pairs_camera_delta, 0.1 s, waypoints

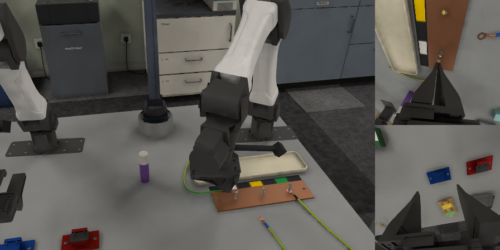R -339 145 655, 0 82 57, 99 -8 12, 75. L 91 140 815, -12 73 67, 3 68 -73, 4. Camera 594, 1 -84 -54

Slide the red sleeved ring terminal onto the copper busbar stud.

L: position x=+1 y=+1 z=+0 rotation rx=+0.1 ry=+0.5 rz=+0.3 grip=-4
